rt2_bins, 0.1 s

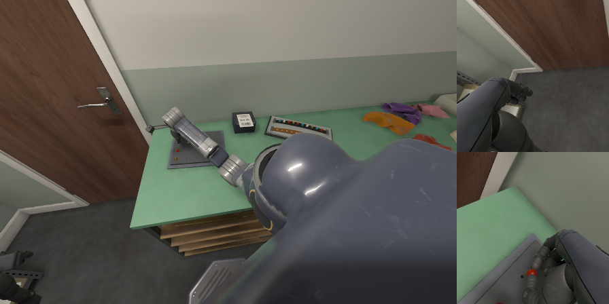R 660 -333 40, -1 0 -100, 89 -45 0, 1, tips 17 34 106, 18 58 108, 7 43 67, -10 40 60, -21 40 54. L 442 220 150, 0 0 -100, -100 0 0, 96, tips 15 12 123, 21 -106 124, 4 -106 125, -13 -107 122, -28 -104 102. Base. Head -50 48. Camera 85 -60 598, 43 -51 -75, -76 -65 0

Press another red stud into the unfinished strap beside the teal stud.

0 122 122 142 128 128 124 255 128 128 128 128 128 128 128 128 127 128 129 127 128 128 128 128 128 128 128 128 128 0 128 128 128 128 128 128 128 128 128 128 128 128 128 128 128 128 128 128 128 128
